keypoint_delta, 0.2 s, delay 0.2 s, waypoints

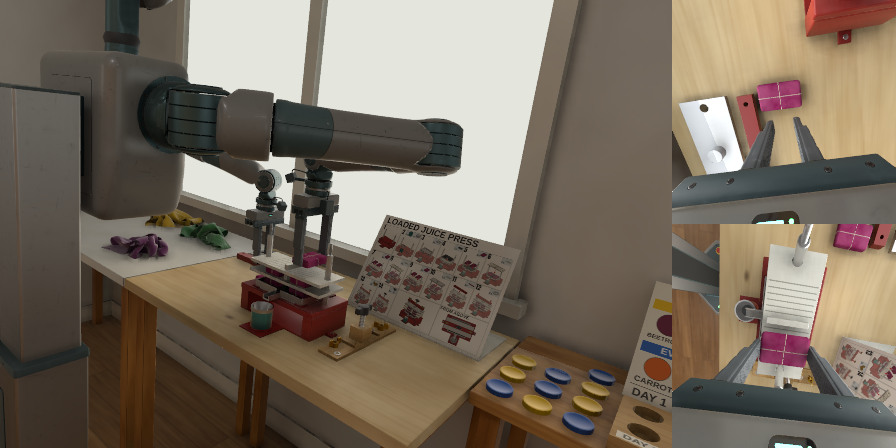R -25 358 1150, 0 100 0, 62 0 78, 84. L -191 478 1462, 0 100 -1, -63 -1 -77, 35. Base. Camera 542, 3 22 97, 99 -11 0

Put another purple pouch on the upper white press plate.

R500501500503500503497500496 L500516500499500501500500501 B500499500
